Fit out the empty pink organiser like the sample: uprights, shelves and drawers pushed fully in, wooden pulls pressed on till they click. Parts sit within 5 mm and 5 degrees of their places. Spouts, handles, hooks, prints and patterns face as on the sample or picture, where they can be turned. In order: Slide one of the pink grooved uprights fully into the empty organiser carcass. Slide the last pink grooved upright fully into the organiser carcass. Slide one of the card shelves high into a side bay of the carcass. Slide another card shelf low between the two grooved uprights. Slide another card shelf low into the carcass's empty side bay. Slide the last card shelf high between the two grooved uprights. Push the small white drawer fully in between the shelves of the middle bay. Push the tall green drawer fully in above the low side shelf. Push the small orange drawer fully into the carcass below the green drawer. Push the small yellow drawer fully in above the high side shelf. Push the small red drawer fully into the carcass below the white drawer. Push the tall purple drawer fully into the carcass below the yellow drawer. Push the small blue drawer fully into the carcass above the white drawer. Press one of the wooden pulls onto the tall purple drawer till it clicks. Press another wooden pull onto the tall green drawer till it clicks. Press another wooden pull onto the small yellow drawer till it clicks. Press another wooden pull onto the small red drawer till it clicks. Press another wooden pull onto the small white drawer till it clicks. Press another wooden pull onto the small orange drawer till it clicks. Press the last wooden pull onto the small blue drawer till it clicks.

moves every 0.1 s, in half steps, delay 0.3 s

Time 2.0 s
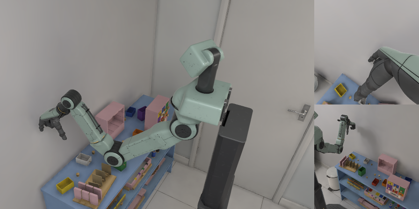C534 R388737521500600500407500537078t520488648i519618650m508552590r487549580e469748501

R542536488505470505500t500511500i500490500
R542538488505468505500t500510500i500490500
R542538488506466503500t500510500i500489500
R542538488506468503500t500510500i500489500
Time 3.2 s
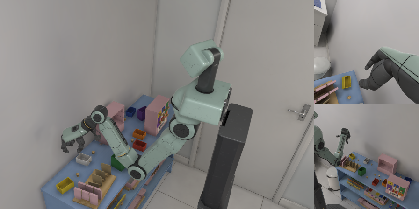C534 R414761513486598511406490466017t520528649i521577651m508552590r487549580e501771500

R544538488505468505500t500502500i499500500m500501500r500499500
R542538488505468505500t500503501i500502501m500500501r500500501
R542538488506468503500t500501501m500500501r500500501
R544538486506468503500t500504499i500496499r500500499
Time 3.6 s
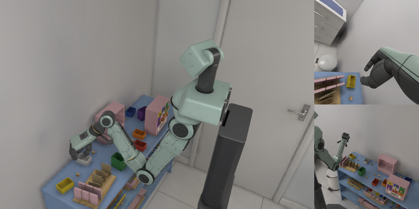C534 R422768510480597511416489446006t520535648i522570649m508552589r487549579e513776498

R544538486505468505500t500502500i500501500r500500499
R544538488505468505500
R544538488506468503500r500500501
R542536488506470503500
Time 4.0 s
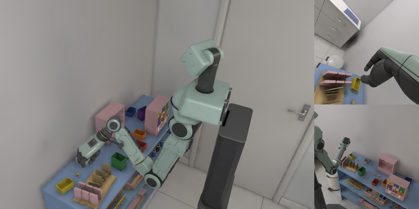C534 R432776507474596510432489427005t520538648i521572650m508552590r487548579e523779494

R540536490505472505500
R534530491506476503500
R523520493504484501500
R513510496502490500500
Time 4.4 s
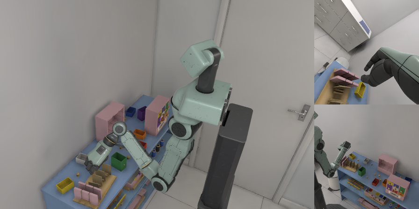C534 R441784504468594507452490413006t520538649i521574650m508552590r487548580e531780491

hold
hold
hold
R500504500
